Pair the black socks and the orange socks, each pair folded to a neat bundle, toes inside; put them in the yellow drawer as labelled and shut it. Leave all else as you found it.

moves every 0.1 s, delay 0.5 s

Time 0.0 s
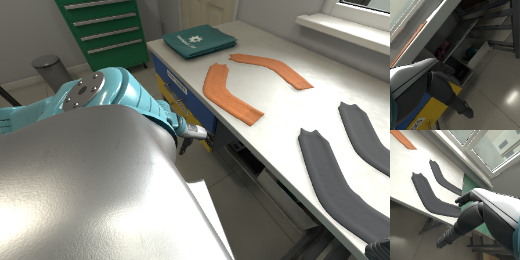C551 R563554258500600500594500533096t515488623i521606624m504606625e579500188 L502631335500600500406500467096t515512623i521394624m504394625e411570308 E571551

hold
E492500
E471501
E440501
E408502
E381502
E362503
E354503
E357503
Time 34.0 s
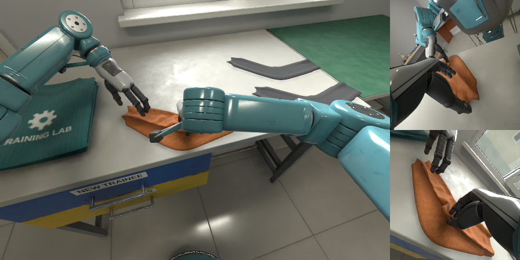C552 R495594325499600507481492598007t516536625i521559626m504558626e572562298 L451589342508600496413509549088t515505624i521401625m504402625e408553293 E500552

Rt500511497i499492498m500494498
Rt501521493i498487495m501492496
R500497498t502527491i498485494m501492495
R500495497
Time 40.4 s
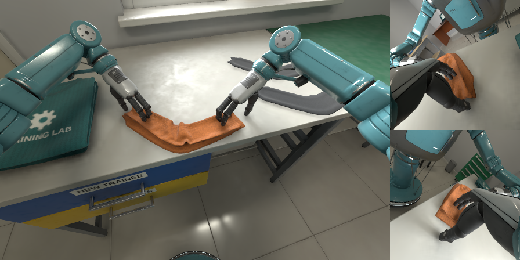C552 R532595337492600496412491454078t515500625i521594626m504593625e592556294 L453595341508600495416509554076t515499624i521408625m505408625e410555294 E500552

R496502498t500506500i500496500m500495500 L503502498t500494500i500505500m500505500
R496503498t500507500i500496500m500495500 L503502498t500494500i500505500m500505500
R495503498i500496500m500495500 L503502498t500494500i500505500m500505500
R495503498t500507501i500496500m500495500 L503502498t500494500i500505500m499505500
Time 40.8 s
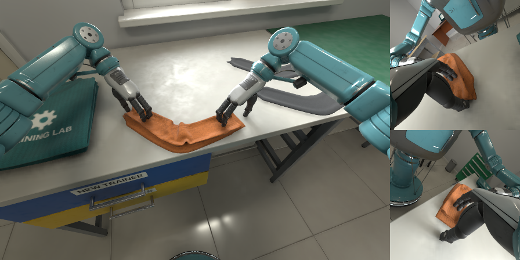C552 R531596337493600496412492454072t515501624i521589626m504586625e592556294 L454596341507600496417509555065t515495624i521416625m505415625e410555294 E500552

R496503498t500507501i500496500m500495500 L504502498t500494500i500505500m499505500e497499499
R496503498i500496500m500495500 L504502498t500494500i500505500m500505500
R496503498t500505500i500495500m500495500 L503502498t500494500i500505500m500505500
R495503498i500495500m500495500 L503502498t500494500i500505500m500505500
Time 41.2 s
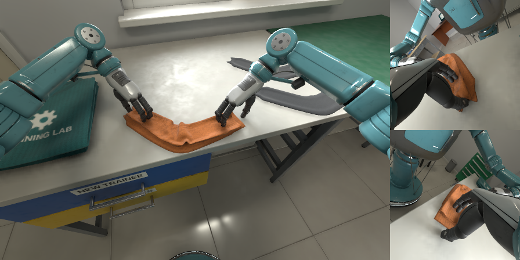C552 R530596336493600496412492454062t515505624i521584626m504580625e592556294 L455596340507600496417508554055t515492624i521422625m505421625e410556294 E500552

R495503498t500505500i500494500m500495500 L503502498i500505500m500505500
R496503498t500505500i500494500m500495500 L503503498t500495500i500505500m500505500
R496504498t500506500i500494500m500495500 L503503498t500495500i500505500m500505500
R496504498t501506500i500494500m500495500 L503503498t500494500i500505500m500505500
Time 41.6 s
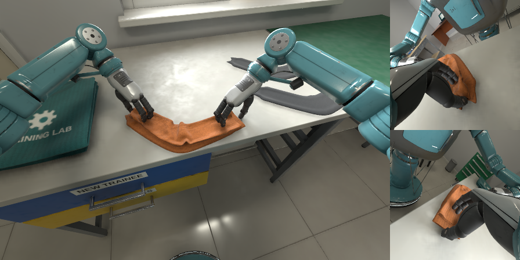C552 R529595335493600496412492454054t515507625i521579626m504574625e592556294 L456596339507600496417508554044t515487624i521429625m504427625e409555293 E500552

R495504498t501507500i500494500m500495500 L503503498i500505500m500505500
R495504498t501507500i500494500m500495500 L503503498t501494500i500505500m500505500
R496504498t500507500i500493500m500495500 L503503498t501494500i500505500m500505500
Rt500507500i500493500m500495500 Lt500494500i500505500m500505500
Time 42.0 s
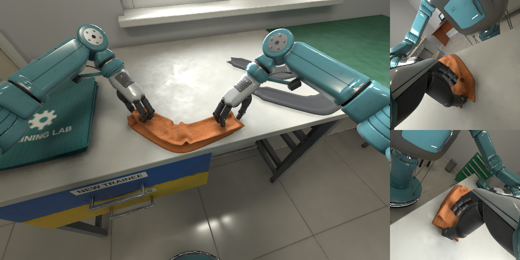C552 R527595334493600496412492454046t514509624i521572626m504568625e591556294 L458596338507600496417508554035t515484624i521435625m504433625e409556293 E500552

R499504499t500508500i500493499m500495500 Lt500494500i500505500m500505500
Rt500508500i500493499m500495500 Lt500494500i500505500m500505500
Rt500508500i500493500m500495500 Lt500494500i500506500m500505500
Rt500508500i500495500m500495500 Lt500494500i500506499m500505500
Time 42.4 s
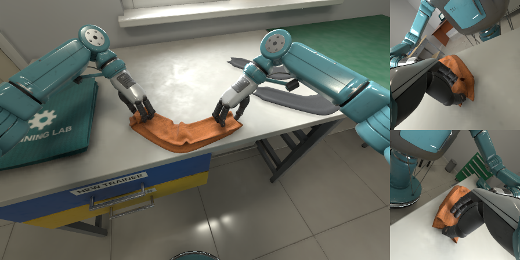C552 R526596334493600496412492454036t515512624i521564626m504561625e591556295 L459596338507600496417509555024t515479624i521441625m504439625e409556293 E500552

Rt500508500i500493499m500495500 Lt500493500i500506498m500505500
Rt500509500i500493499m500495500 L499503500t500493500m500505500
Rt500509500i500494499m500495500 L500502500t500492499m500505500
Rt501510500m500497500 L503494498499498500500t501488497i499505498m500503498
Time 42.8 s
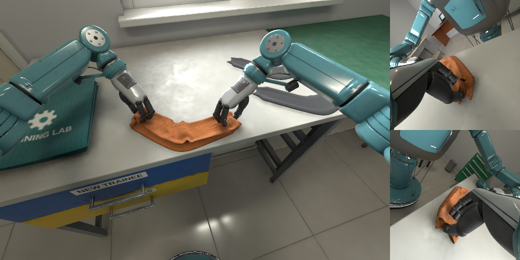C552 R525596333493600496412492453023t515517625i521556626m504555625e591556294 L460596337508600496417509555012t515473624i521447626m504445625e409556293 E500552

Rt501510499 L507484495499497500500t502479494i498512496m501506497
Rt501507499i500499500 L514476491500495500500t503472489i498517492m501508495
Rt501515496i499494497m500496498 L522473488501493502500i498518492
Rt502524493i498488495m500493497 L528477485502492504500
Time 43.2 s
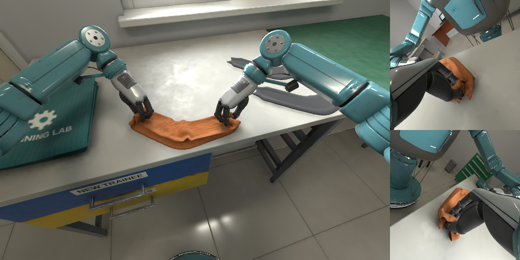C552 R525596333492600496412491453010t515524625i521550626m504549625e591556294 L460596337508600496417509555005t515470625i522450625m504450626e409556293 E500552

Rt503530489i498484492m501491495 L532483483503491506500
L535493483504488510500t503472490m501509496e504490504
L537503486505486514500
L535514489506487517500i498517492
